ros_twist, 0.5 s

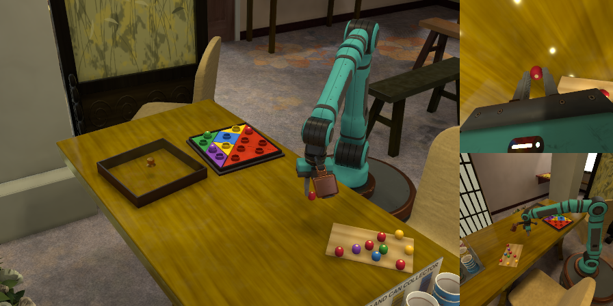R 658 307 85, 0 1 -100, -81 59 1, 25. Base. Camera 1700 1205 1041, -53 -68 -51, -79 61 0

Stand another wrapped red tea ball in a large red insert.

twist: {linear: {x: -0.054, y: -0.236, z: 0.000}, angular: {x: 0.00, y: 0.00, z: 0.00}}
gripper: {position: 0.023}
cmd_vel: {linear: {x: 0.000, y: 0.000}, angular: {z: 0.000}}
